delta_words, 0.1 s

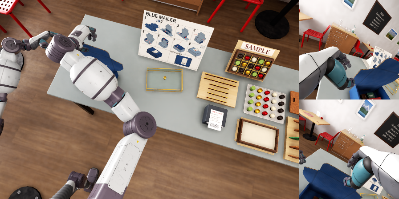R -293 814 544, 7 98 19, 33 -21 92, 41, tips 21 27 153, 30 89 154, 6 89 154. L -497 966 622, 84 50 -22, -25 0 -97, 42, tips 21 -27 153, 30 -89 154, 6 -89 154. Base. Camera 1936, 2 96 29, 100 -2 0

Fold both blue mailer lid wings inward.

R left 1 down 21 near 1 tipaway 1 close 8t500505500i500496500m500496500 L down 1 close 1t500500500i500500500m500499500 B500500500
